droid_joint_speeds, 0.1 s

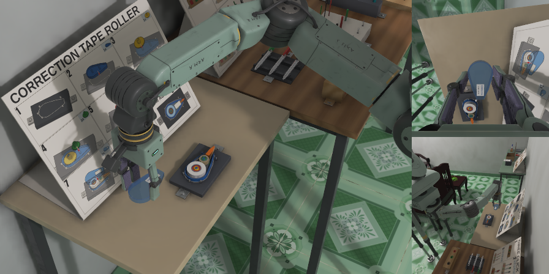R joints 1 110 -92 86 -70 89 -8, 634 386 857, 1 1 -100, 100 4 1, 49. Torso joints 553. Camera 61 898 1755, 44 -55 -71, -78 -62 -1

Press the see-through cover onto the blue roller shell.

[0.74, 0.08, 0.23, 0.81, 0.05, -0.09, -0.05, 0.66, 0.000]
